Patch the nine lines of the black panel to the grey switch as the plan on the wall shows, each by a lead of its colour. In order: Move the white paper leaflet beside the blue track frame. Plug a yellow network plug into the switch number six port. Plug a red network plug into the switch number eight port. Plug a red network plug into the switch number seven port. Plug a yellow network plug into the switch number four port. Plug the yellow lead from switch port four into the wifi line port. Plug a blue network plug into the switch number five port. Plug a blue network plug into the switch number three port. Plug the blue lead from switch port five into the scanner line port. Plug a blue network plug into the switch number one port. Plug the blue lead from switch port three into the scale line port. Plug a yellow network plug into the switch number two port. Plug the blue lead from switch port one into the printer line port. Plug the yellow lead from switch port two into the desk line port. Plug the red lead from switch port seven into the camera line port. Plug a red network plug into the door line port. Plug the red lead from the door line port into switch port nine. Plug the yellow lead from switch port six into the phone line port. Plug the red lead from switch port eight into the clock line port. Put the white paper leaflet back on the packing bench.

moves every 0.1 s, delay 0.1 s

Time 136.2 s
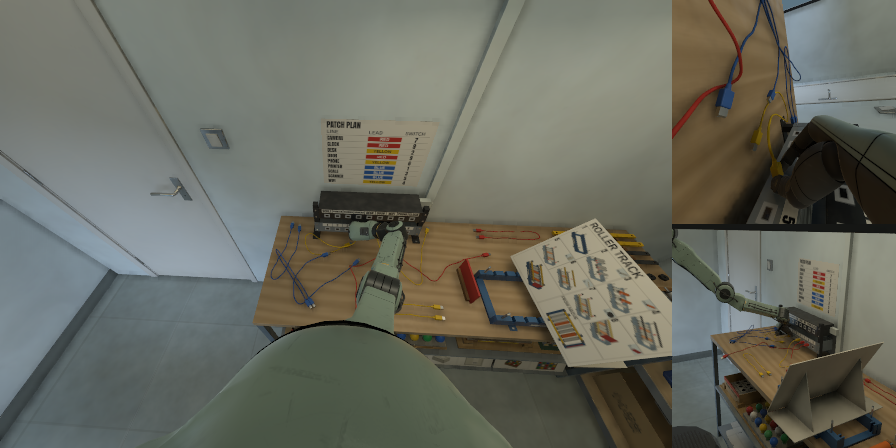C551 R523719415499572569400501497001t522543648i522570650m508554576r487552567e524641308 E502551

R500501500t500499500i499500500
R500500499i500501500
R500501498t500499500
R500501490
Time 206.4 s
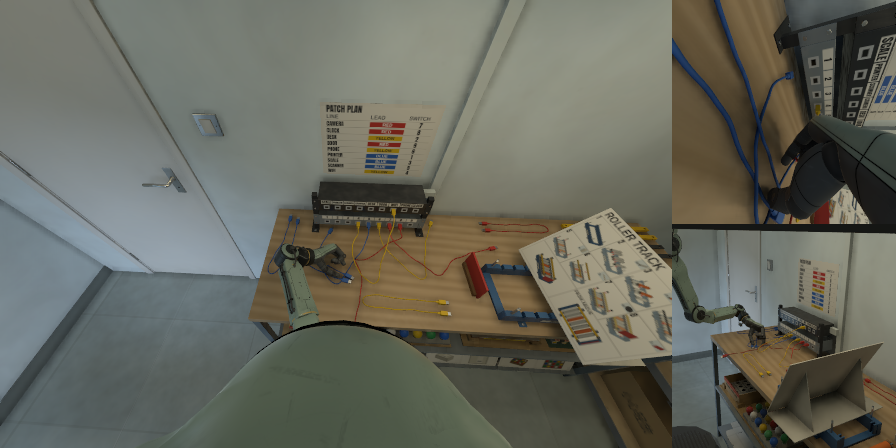C551 R501719366563572471543500590024t519526649i519586650m508553589r487548580e485662275 E502551

R495500488
R495498490t500503500i500497500
R497491495499502500500i500498500
R499482499499503500500t501512498i501488498m500500498r500500498
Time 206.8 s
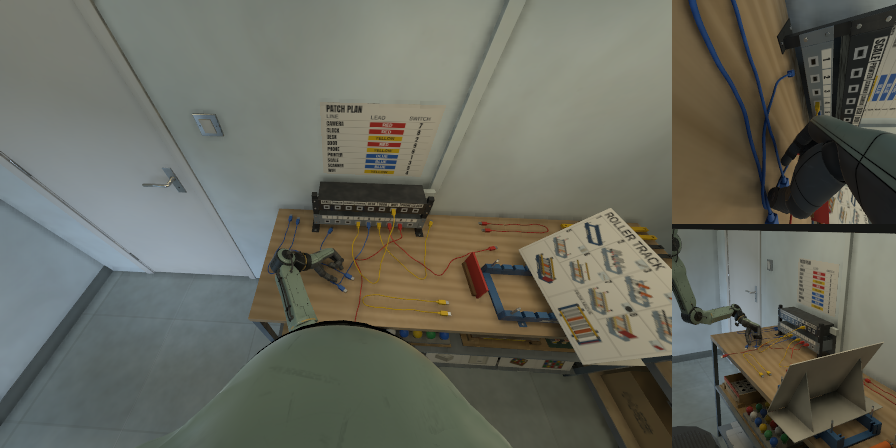C551 R499718361563572470543500590022t519528649i520585650m508552589r487548580e486663271 E502551

R498474501t500501500i500498500m500500501r499500500
R496472499500502500500t501504499i501495499m500500501r499500500
R496477498t500497501i500503501r500500501
R497484498
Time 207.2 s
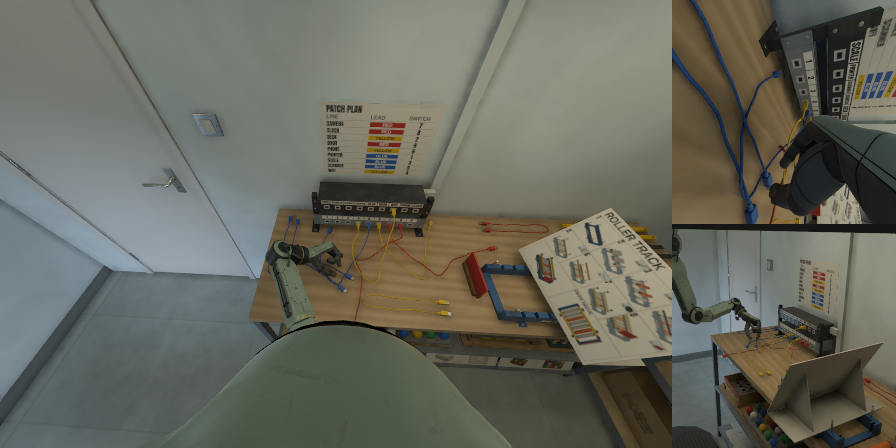C551 R497707361561572469546500589013t520533648i521579649m508552590r486548579e485663272 E502551

R499492498
hold
R500500500
hold
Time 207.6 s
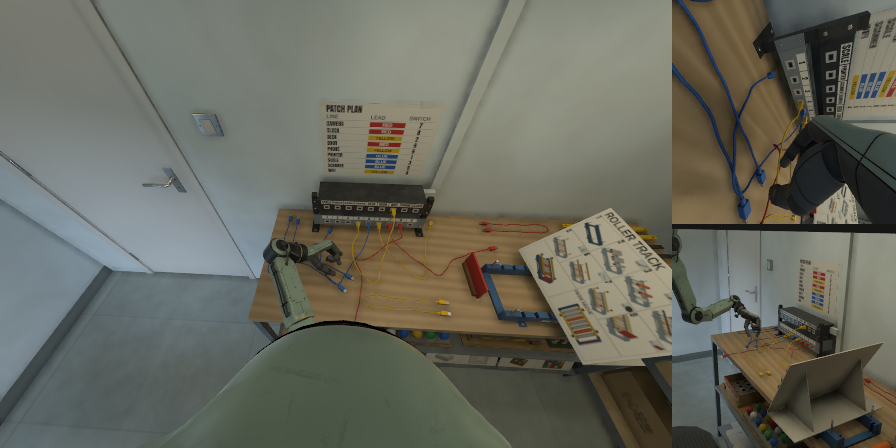C551 R497704360562572468546500589017t519531649i521581650m508552590r486548580e485663271 E502551

R501501500
R509506499
R519511499500501500500
R525517498500502500500
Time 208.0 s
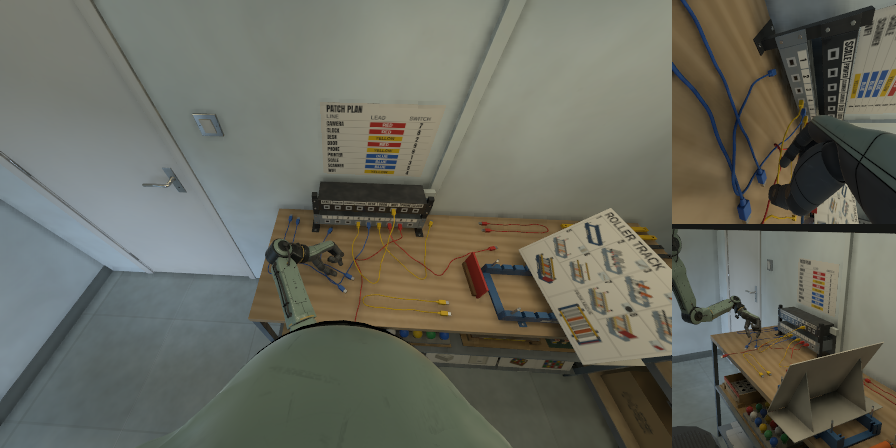C551 R500706360562572468546500589017t519531649i521581650m508552590r486548580e486663271 E502551

R525522498500502500500
R519523499500502500500
R511520499
R504515500
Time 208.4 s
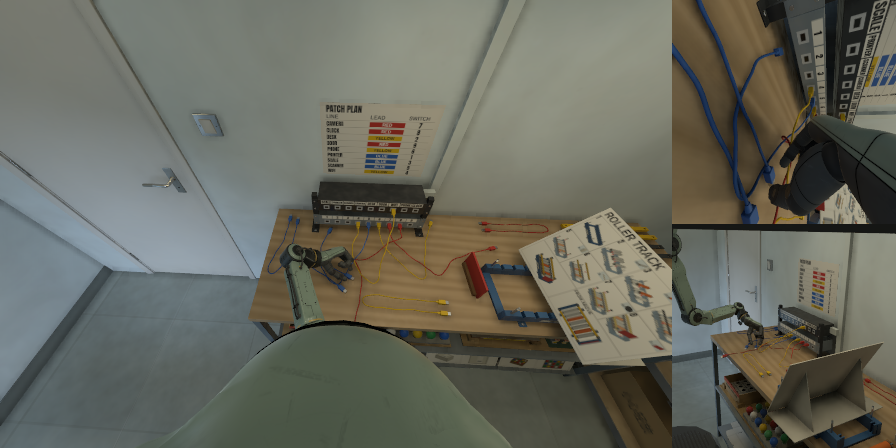C551 R509715360560572465549501587017t519531649i521581650m508552590r486548580e488664270 E502551

R502512499
R501507500501500500500
hold
Ri500501500
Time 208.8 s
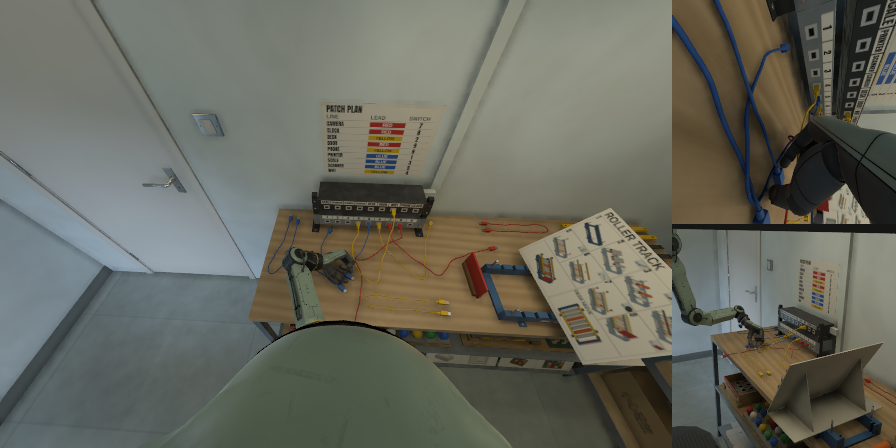C551 R510719360561572466549499587017t519531649i520580650m508552590r486548580e489664270 E502551

Rt500503500i500498500
Rt501506500i501495500
R500502499t501506500
Rt501505500i501494500
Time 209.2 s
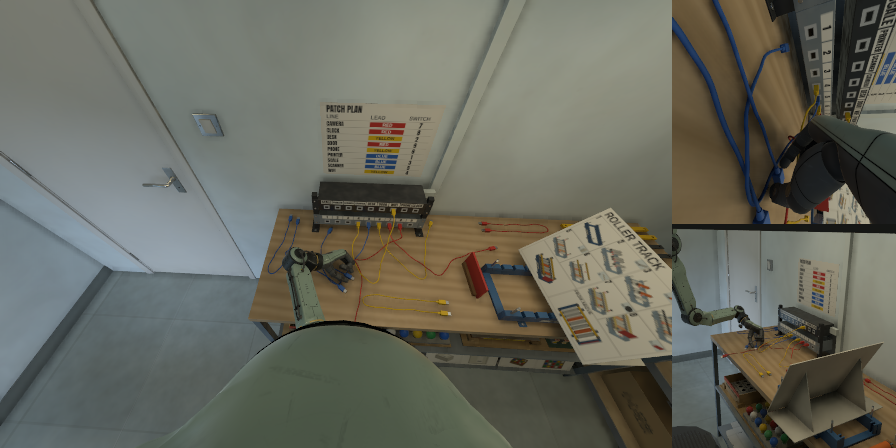C551 R510719360561572466549499587013t519534649i520579650m508552590r486548580e489664270 E502551

Rt500505500i501493500
Rt500505500i501492500
Rt500505500i501490499
Rt500505500i501489499
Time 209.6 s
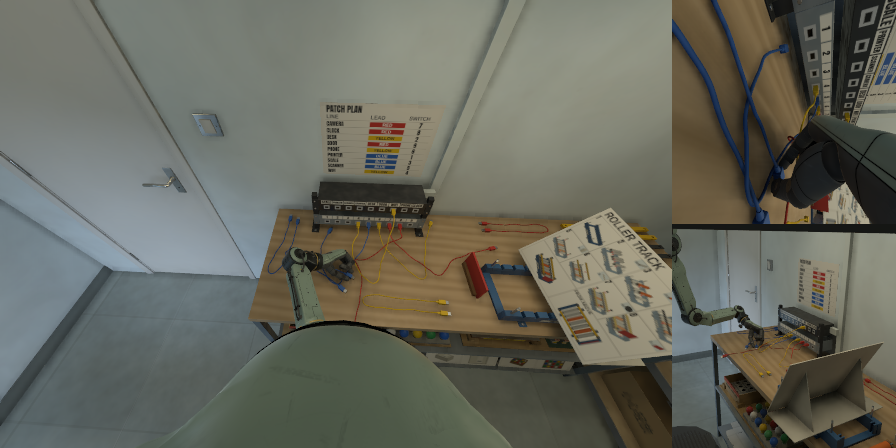C551 R510718360561572467549499587006t519540649i520577652m508552590r486548580e489664270 E502551

Rt500505500i502488499
Rt501505498i502489497
Rt502517494i504478492m500500497r500500497
Rt503528488i506468485m500499496r500500496
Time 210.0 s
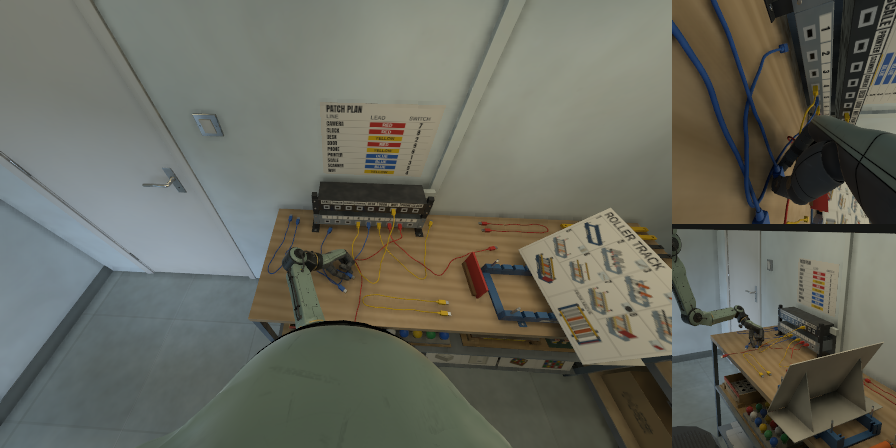C551 R510718360561572467549499587001t519542649i521573652m508552590r486548580e489664270 E502551

Rt504531487i507465484
Rt504531487i507464484m500500496r500500497
R500502498m500500496r500500497
R500497499m500500496r500500497
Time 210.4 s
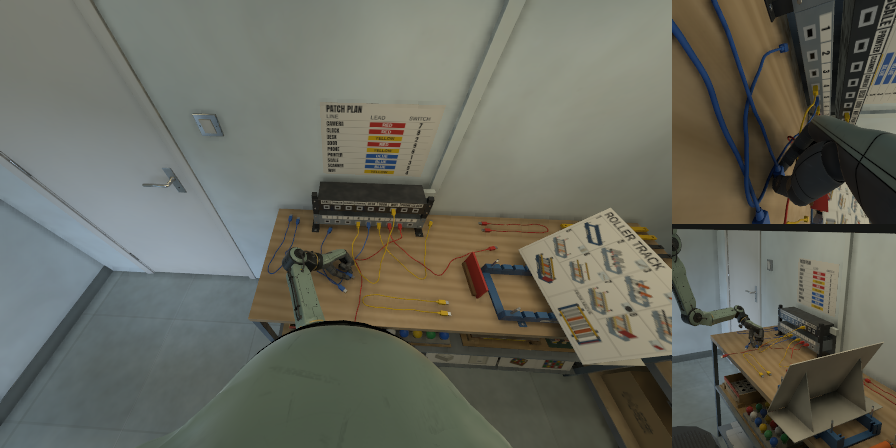C551 R510718360561572467549499587000t519544648i521572651m508552584r486548575e489664270 E502551

R500489500m500500496r500501497
R500479503499497500500t504528489i506468486m500500496r500501497
R501474505499494500500t503521492i505475490m500500496r500501497
R501476507499490501500t502514495i503482494m500500497r500501497
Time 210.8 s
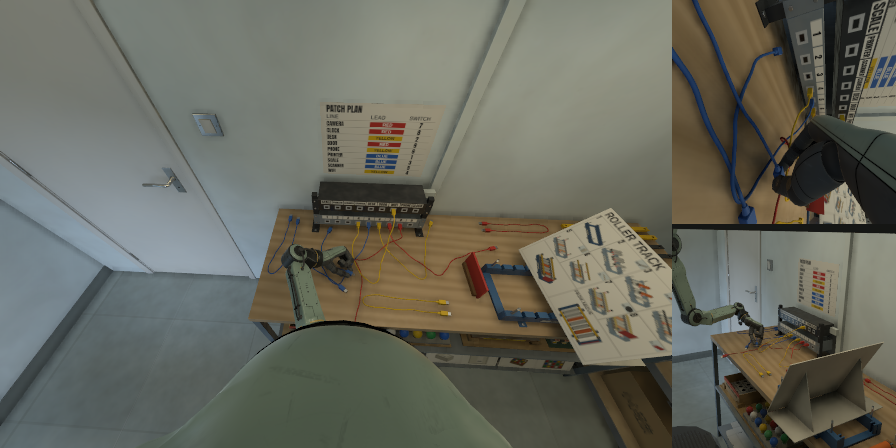C551 R510712361562572468546500589000t519543649i521572651m508552579r486549571e489664269 E502551

R501481510500486501500m500501497r500501497
R502488512500483501500t503517495i500480493r500501498
R501494513499482501500t504521493i503478492m500502499r500502499
R500496514499482501500t504524491i504475490
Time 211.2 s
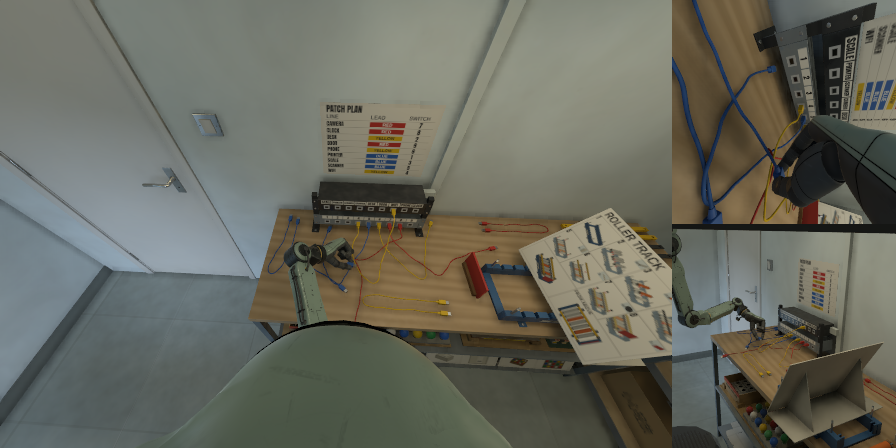C551 R510705366566573481526501597001t519542649i521571651m508553576r486551567e491665265 E502551

R501496514500482500500t504527490i505472489
R501495514500482501500t505530488i506469487
R501494514500482501500t505532486i506466485
R501493515500482501500
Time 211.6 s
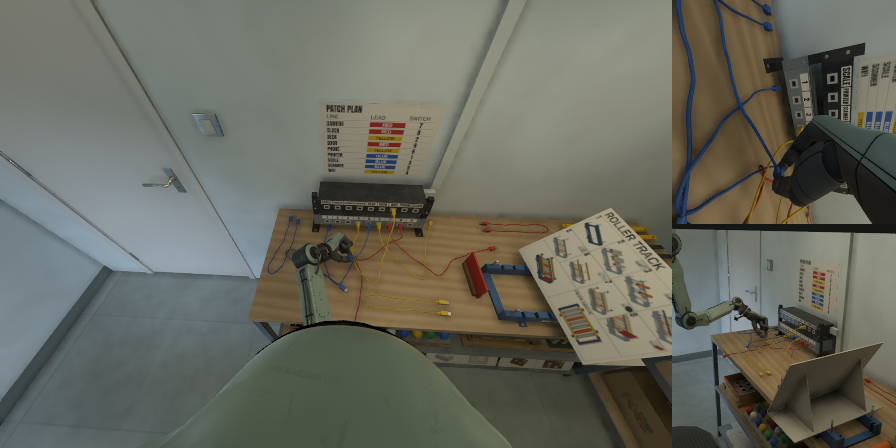C551 R511703373568573499498503600001t519543649i521571651m508554576r486552567e494666260 E502551

R501493515499482501500
R501493514499482501500t505531487i505466484
R501495514500482501500
R500496514500482501500
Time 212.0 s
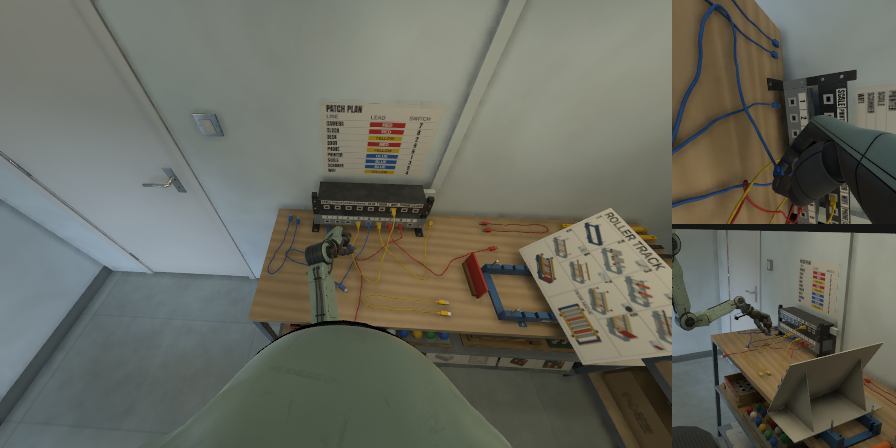C551 R511700380565574517471504596000t519543648i522571651m508554576r486552567e495666259 E502551

R499497513500482501500
R499497513500482500500
R500497514501482500500
R500498514501482500500t507531487
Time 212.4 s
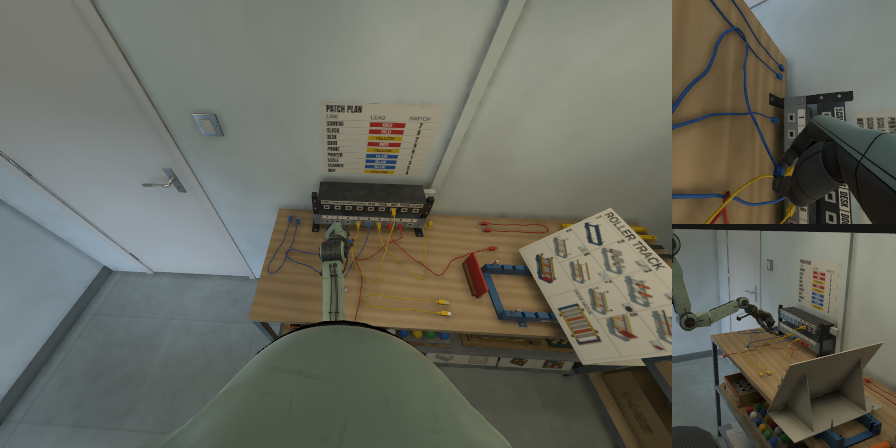C551 R510698387558574533446504584000t519543648i522571651m508554576r486552567e497666260 E502551

R500499513502482500500
R500499513502482501500
R501499513501482501500
R501500513501481500500
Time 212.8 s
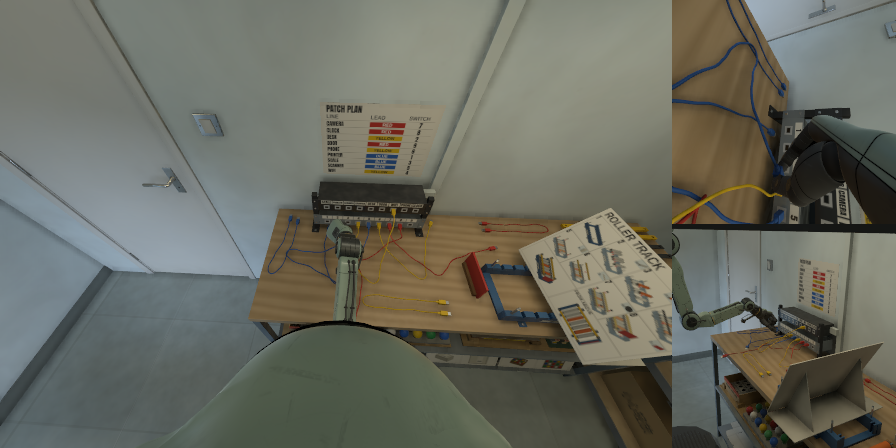C551 R510698394546574550425502566001t520543648i522571651m508554576r486552567e499666263 E502551

R502500512501481500500
R502500510500482501500
R502500510500482501500
R502500510500482500500
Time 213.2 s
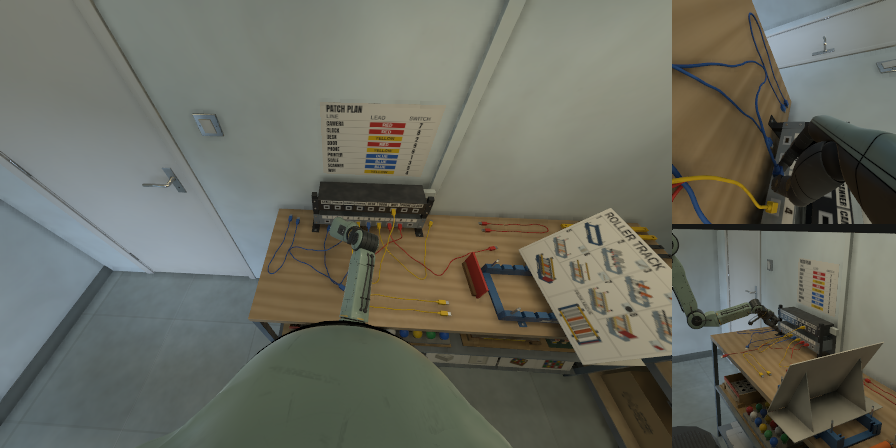C551 R510698399530573561410501543001t520543648i522571651m508554576r486552567e503664270 E502551

R502501509500483500500
R501504509501485501500
R502508508502488501500
R501513507501492501500t504525491i504473489
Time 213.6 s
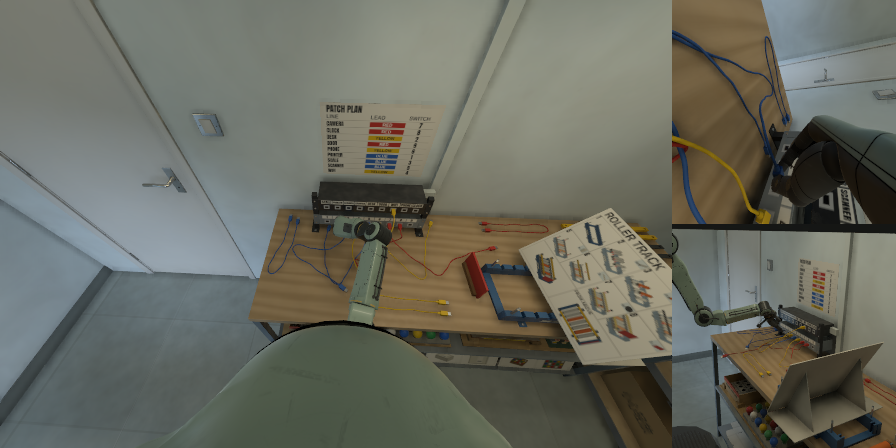C551 R510699404514572568402500520001t520543648i522571651m508554576r486552567e508660280 E502551

R501514506500496501500t504518494i503480493m500500499r500500499
R500509503t503515495i500483494
R500503501i499482494
Rt503516495i501483494
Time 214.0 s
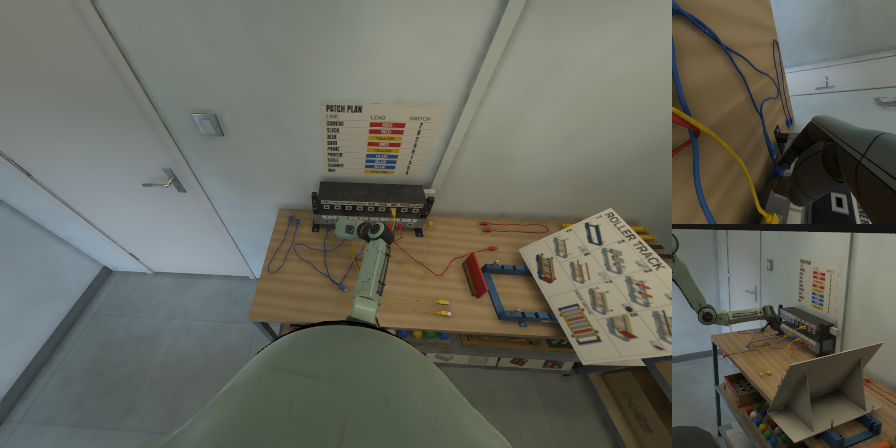C551 R510704406509572569401499514002t521542649i521571651m508554575r486552566e510658284 E502551

Rm500500501r500500501
R500500500500499500500
R502501503500496500500
R504501505500493501500
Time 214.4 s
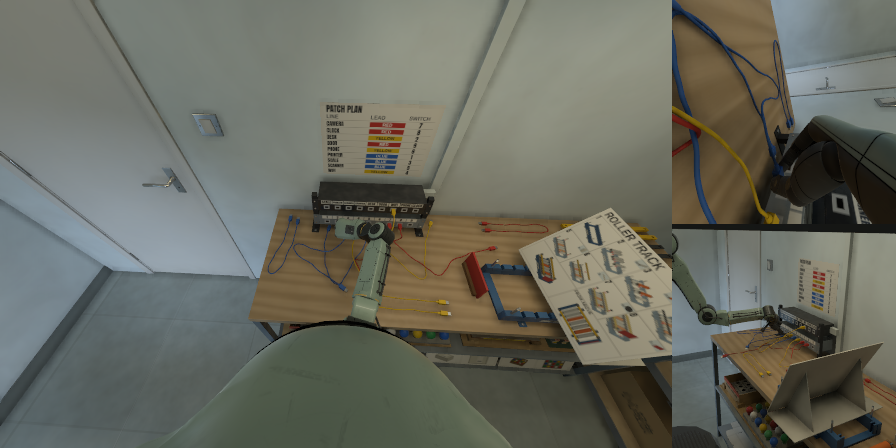C551 R510704406508572569401499513002t522542649i521571651m508554575r486552567e510658284 E502551

R504501506500492502500
R504501507500492503500
R504500505500493502500
R502500504500496501500
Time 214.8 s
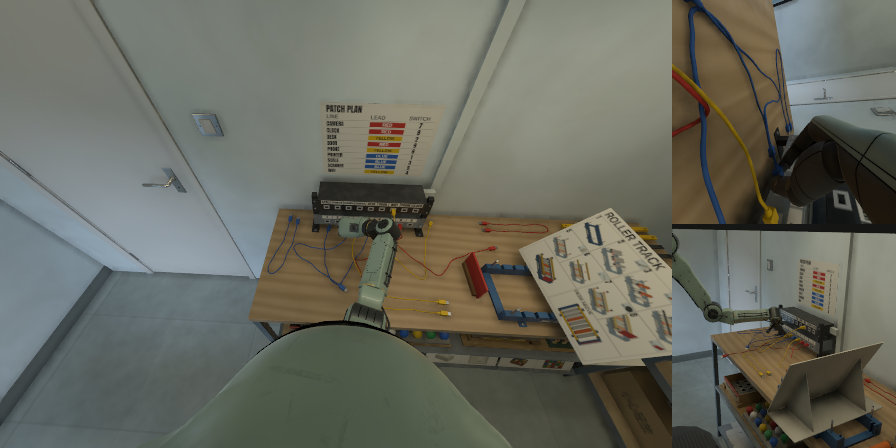C551 R511704409498572570400496501002t522542649i521571651m508554576r486552567e514654291 E502551

R501500505
R500500506
R500501506500499500500t501516495
R501501506
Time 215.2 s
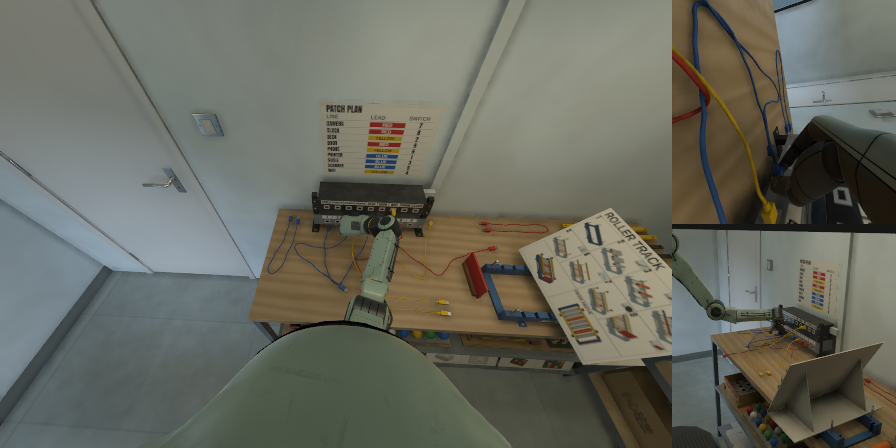C551 R512705411496572570400496498002t522542649i521571651m508554576r486552567e516651295 E502551

R501500507500498500500
R501501506500498500500t500518494i503481493
R501501506t500520493i504477492
Rt501523491i505475490
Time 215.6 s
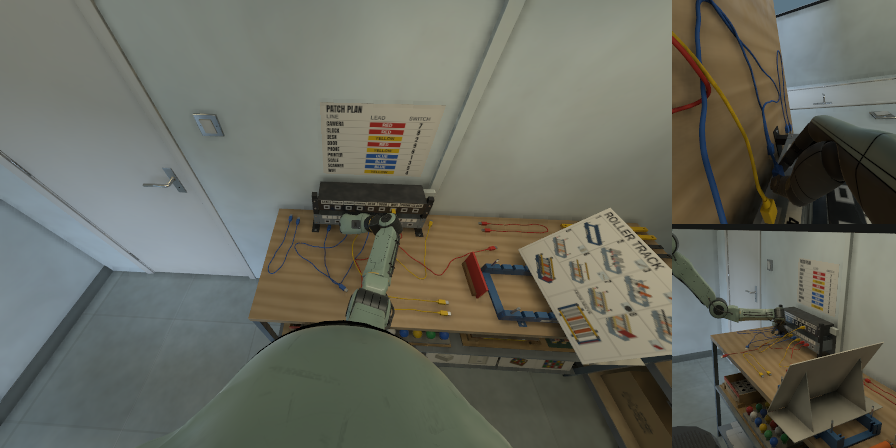C551 R512705413494572569400495495001t522543649i521571651m508554576r486552567e518649299 E502551

Rt501526490i505472489
Rt502529488i505468486
Rt501532487i503466484
Rt502532487
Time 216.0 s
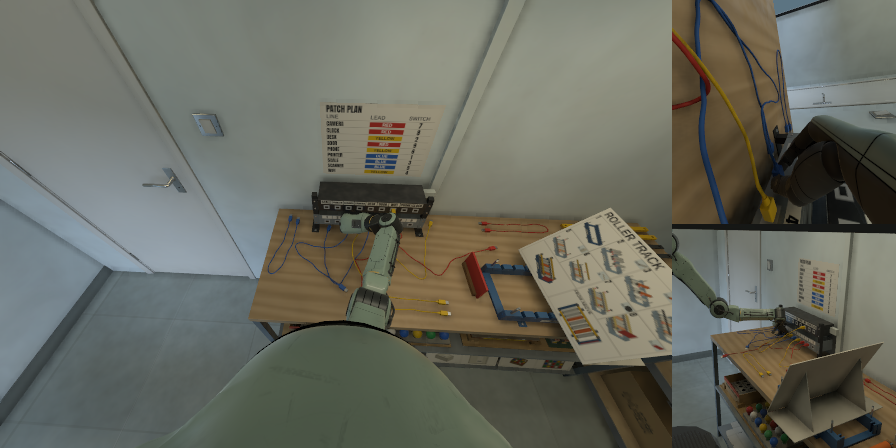C551 R512705414494572569400495496001t521543648i521571651m508554576r486552567e518648299 E502551

Rt503531487
hold
hold
R501501505500496500500t504536483i507461481
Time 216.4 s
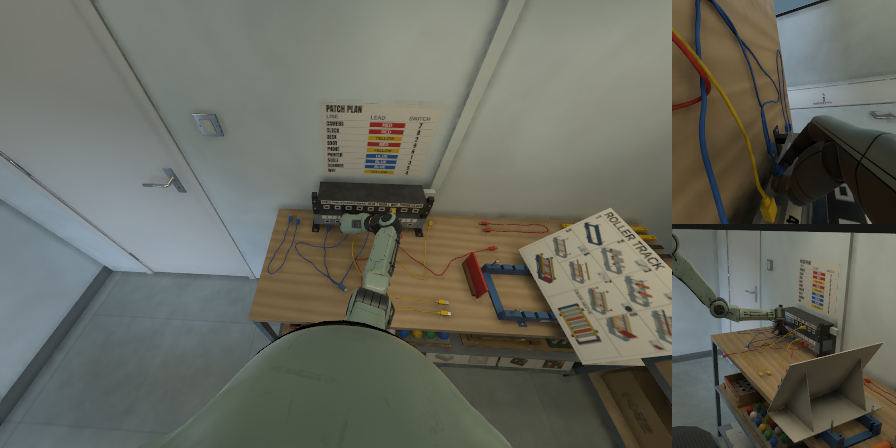C551 R512705414494572569400495496001t521543649i522571651m508554576r486552567e518648299 E502551

R502501508501492500500t504541480i508457477
R503501509501491499500t504542479i509456476
R503501510500492499500
R502501512500494500500
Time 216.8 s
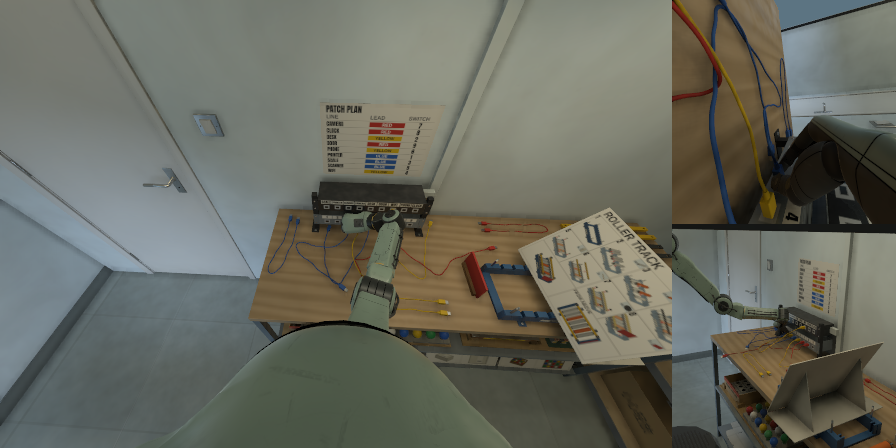C551 R512705415486571569401496485000t522544648i521572651m508554576r486552567e520644305 E502551

R502501512501495500500
R501501511
Ri510453475
hold
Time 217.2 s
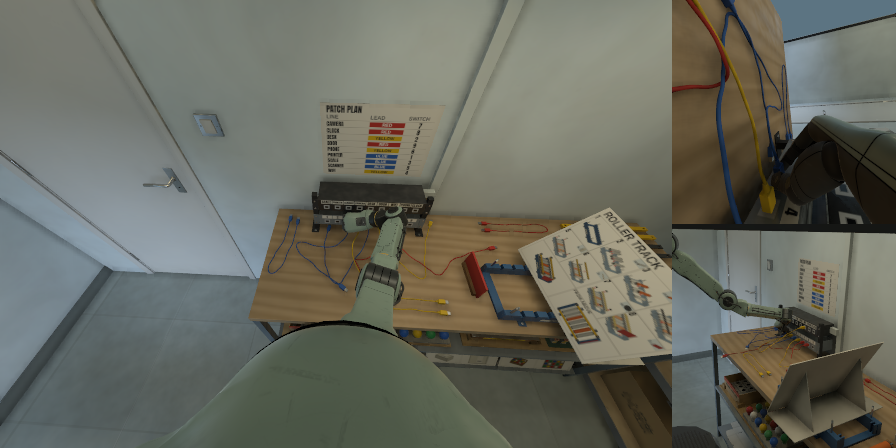C551 R513705416482571568402495478000t524547647i521574651m508554576r486552567e523638311 E502551

hold
R500501504t500520492i504474491
R500501501t499500500i500499500
R500501500t500499500i500501500
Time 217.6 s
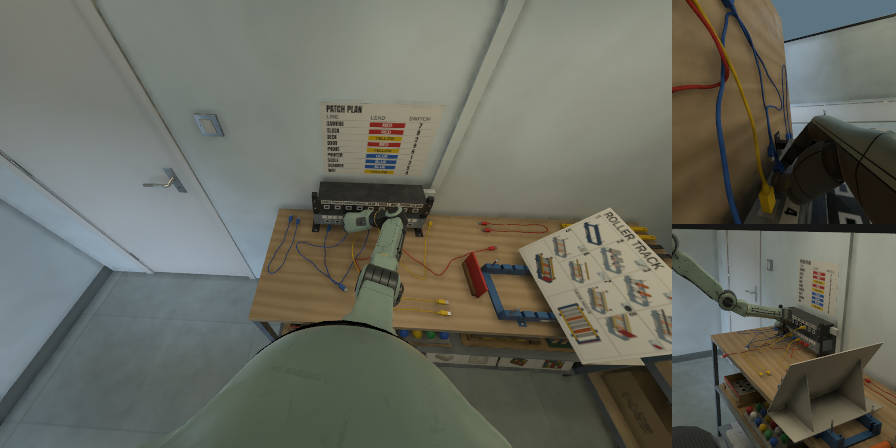C551 R513705416482571568402496479000t523547647i521575652m508554576r486552567e523638311 E502551

R500501500
R499501499t500499500i500499500
R499501498t500499500i500500499
R498501490t500495500i500503499m500500501r500500501
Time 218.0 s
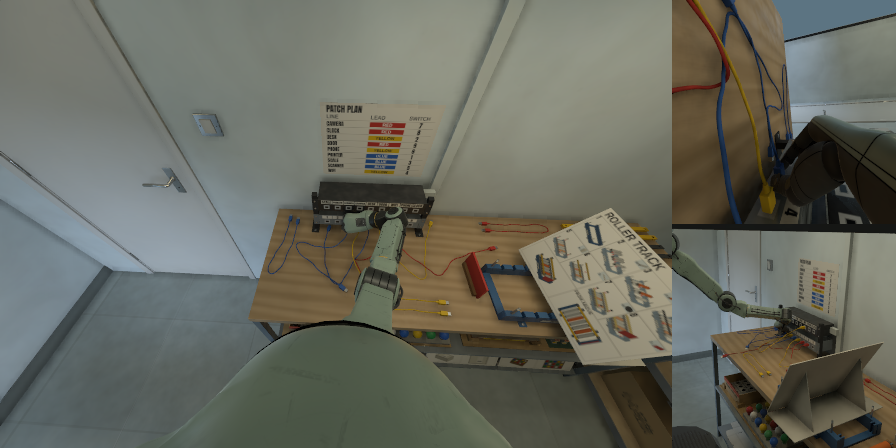C551 R513705415482571568402496479002t523544648i520577652m508554576r486552567e523640309 E502551

R497501482t498493500i500501498m500501504r500498505
R496501481t497492501i500499499m500498508r500499506
R497499486t497497501m500498509r500499506
R498500493i500497500r500499506
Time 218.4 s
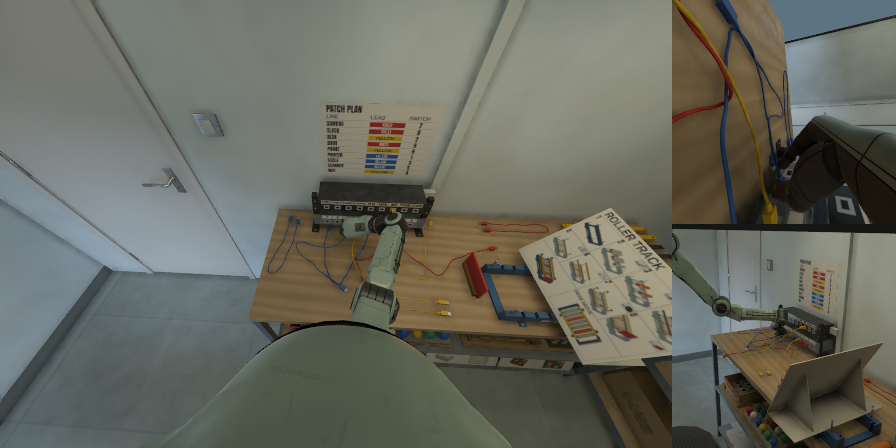C551 R512705408482571568402496479010t521537648i520578650m508553582r486551573e521646302 E502551

Rm499501504r500498505
Rm499500503r500498504
Rt499501500i500498500m500500503
Rt500505500i501494500
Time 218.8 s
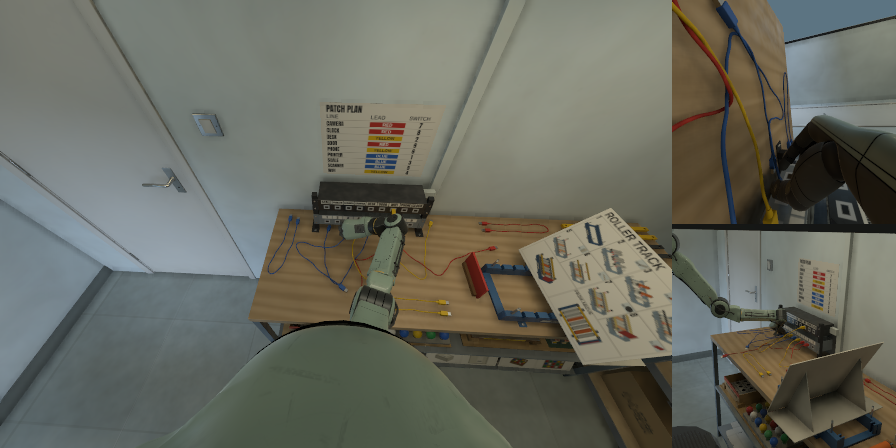C551 R511705407482571568402496479008t520537649i521575650m508553588r486548579e520648299 E502551

Rt500505500
Rt500505500i501494500m500500501
Rt500504500i501494500
Rt500504500i501494500
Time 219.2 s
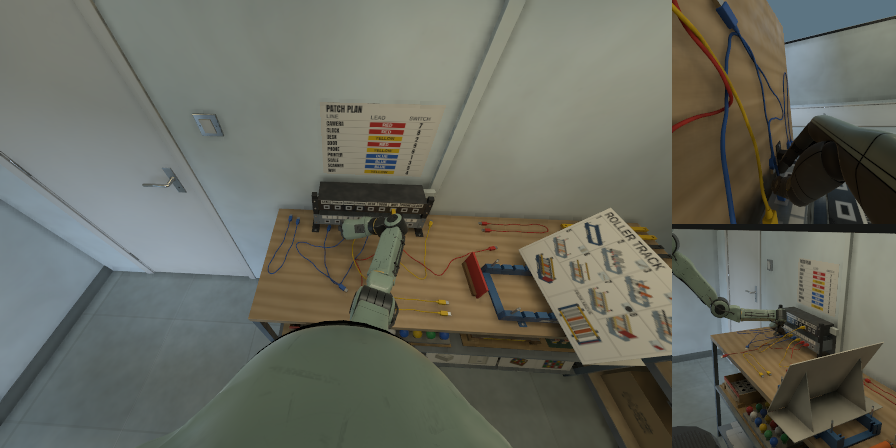C551 R511705407482571568402496479000t520543649i522569651m508553589r486548579e520647300 E502551

Rt500505500i501494500
Rt499500500i501493499
R500500500t499502499i500495498
Rt500510497i501491497m500500498r500500499
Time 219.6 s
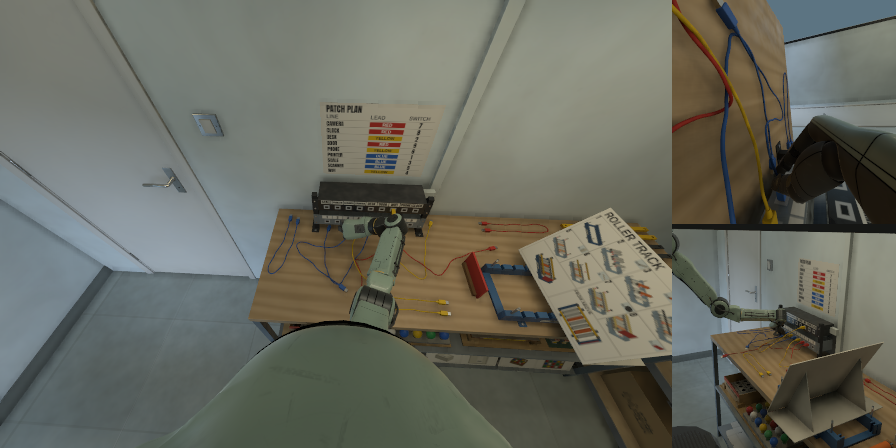C551 R511705407482571568402496479000t520543649i523564651m508553590r486548579e520648300 E502551

R501500502m500500497r500500498
R502500508m500500496r500501497
R503500514r500501497
R503499517t500508498m500500498
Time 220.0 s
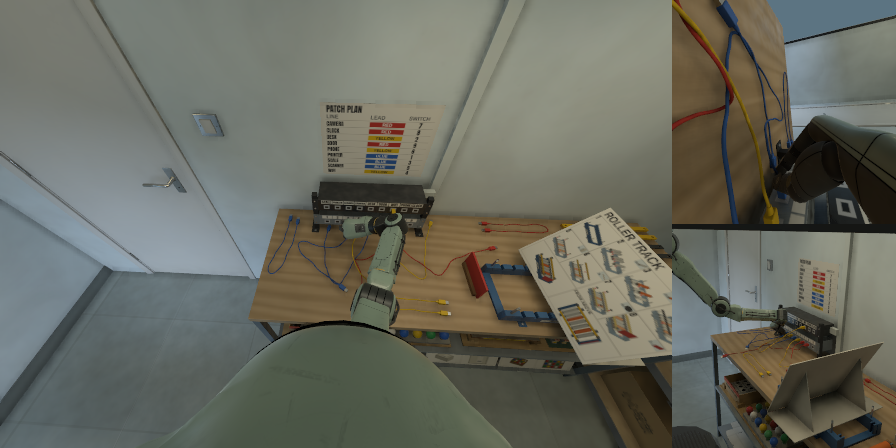C551 R512705409482571568402496479000t520546649i522564651m508553586r486549577e520646302 E502551

R503498520
R504499520
R503501517t497506498i502485496
R502502514t494504499i503482495
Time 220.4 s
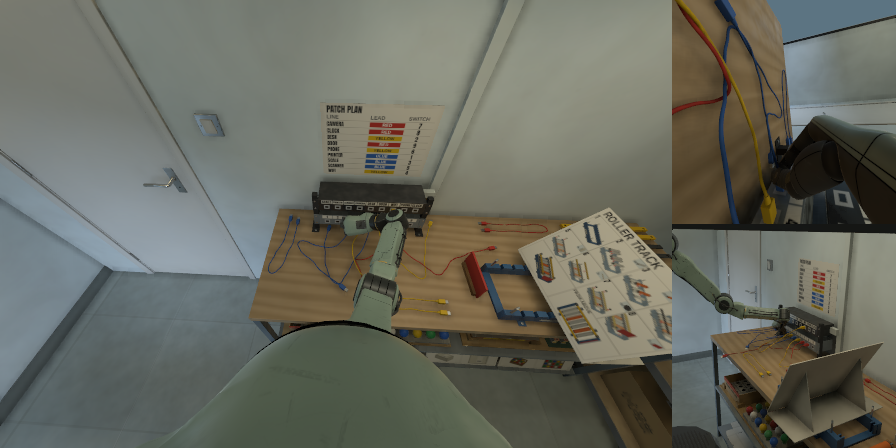C551 R513705412481572567403495478000t527552647i521571652m508553585r486549575e522642307 E502551

Rt494504498i503480494
Rt494505498i503479494
Rt493506497i502478493m500500499r500500499
Rt493508498i502477493
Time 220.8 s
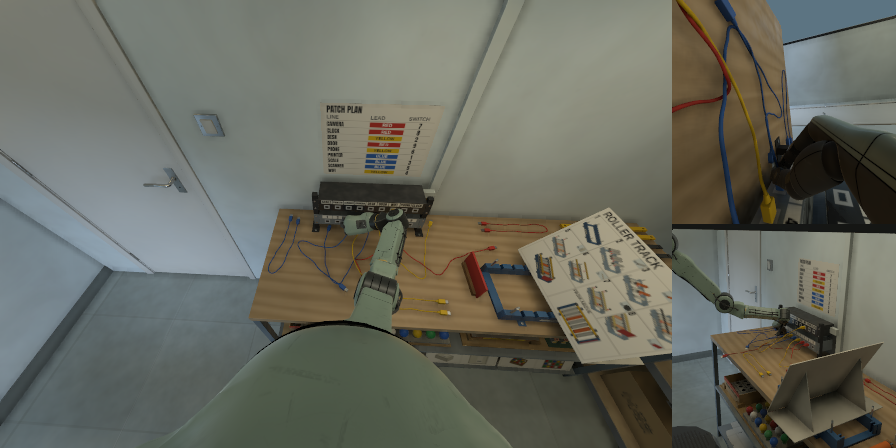C551 R513705413481572567403495478000t528552647i523571653m508553585r486549575e523642308 E502551

Rt494509497i503476492
hold
R501502512t494510496i504475492m500500499
R498503504t493504498i502481494m500500501r500500501
R496503496t492494500i500494497m500500504r500499503
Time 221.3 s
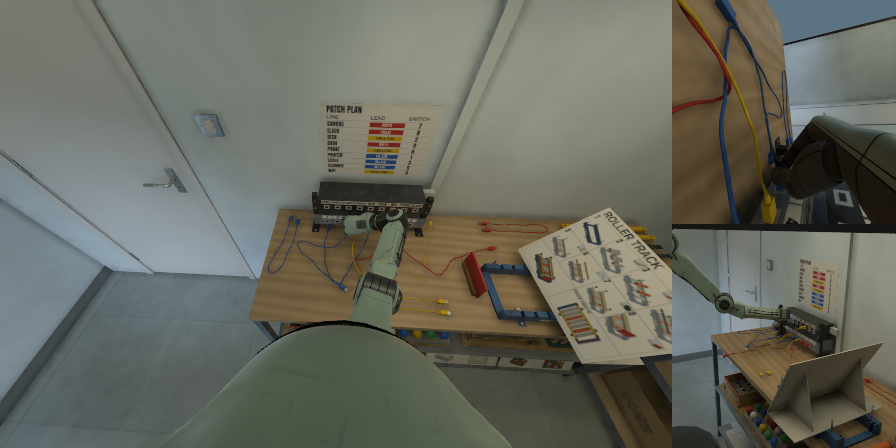C551 R513705412481572567403495478000t527552647i521571652m508553584r486549575e522642307 E502551

R496502496t493488501i500504498m500500506r500499505
R498501497t494496501i501497498
R500493495t496495501i500501499
R500486491499500500500t497494501i500503500
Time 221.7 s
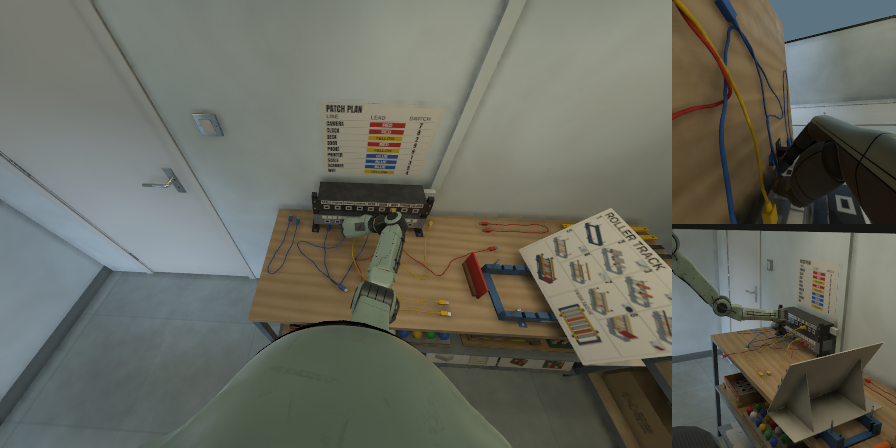C551 R512705409482571568402496479000t520543648i522569650m508553589r486548579e521646302 E502551

R496481489497501500500t499491500i499508500
R492476489495502500500t500498500i499502500
R485474492492503500500t501498500i499503500
R479472495489504501500t501496500i499505500
